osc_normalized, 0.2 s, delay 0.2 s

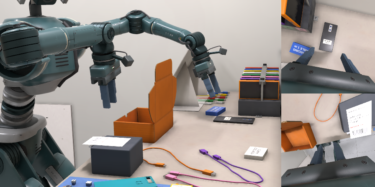R 318 -194 161, 4 16 -99, -21 -96 -16, 35. L 631 214 111, 36 -8 -93, -21 -98 1, 87. Base. Camera 616 -1458 432, -16 97 -19, 99 15 -3

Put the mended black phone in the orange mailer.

[0.000, 0.000, 0.000, 0.000, 0.000, 0.000, 0.37, 0.014, -0.005, -0.007, -0.006, 0.002, 0.000, -0.58, 0.000, 0.000, 0.000]
